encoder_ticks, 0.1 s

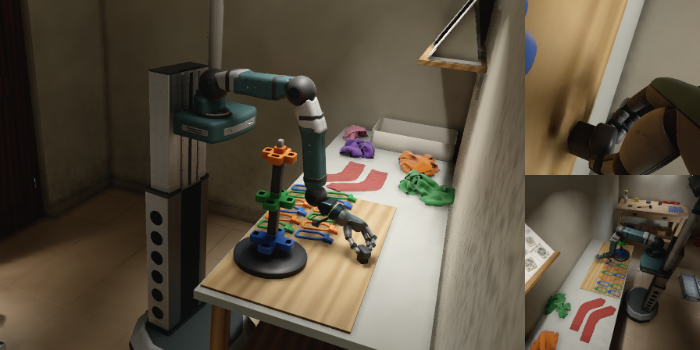R joints 1 77 93 -55 -69, 695 -33 900, 62 -57 -54, 68 74 0, 24, tips 15 25 124, 20 63 125, 4 64 125. Torso joints 848. Base. Camera 1053 -1435 1727, -44 81 -39, 86 50 7
2055,2928,3104,1426,1265,24,15,25,124,20,63,125,4,64,125,848,0,0,2048

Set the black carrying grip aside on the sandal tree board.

2054,2928,3105,1426,1265,9,16,35,122,20,57,123,4,61,124,848,0,0,2048
